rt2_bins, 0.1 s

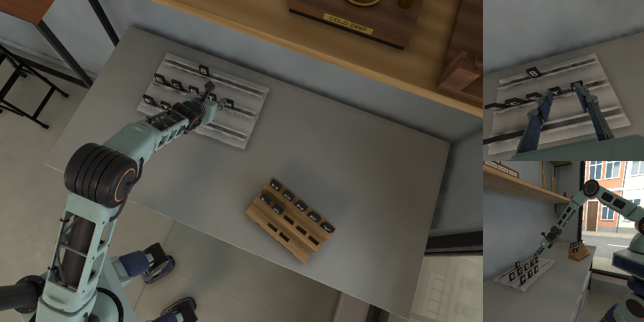R 608 438 128, 51 40 -76, 61 -79 0, 54. Base. Camera 408 -64 1147, 16 24 -96, 86 -51 1

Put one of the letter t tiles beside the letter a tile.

0 129 138 124 128 128 129 156 128 128 128
